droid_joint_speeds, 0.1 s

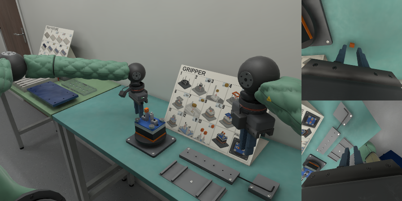R joints 66 69 -51 130 -86 108 106, 571 -352 1063, 0 0 -100, -74 -68 0, 14. L joints 93 37 -102 91 92 -80 21, 852 164 899, -1 0 -100, 54 84 -1, 32. Torso joints 636. Camera 6 -389 1487, 77 44 -46, 47 -88 -5

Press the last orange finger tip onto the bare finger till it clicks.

[0.00, -0.01, 0.00, 0.00, 0.00, 0.01, 0.00, 0.87, -0.11, 0.00, -0.02, -0.03, -0.08, 0.09, -0.01, 0.71, -0.002]
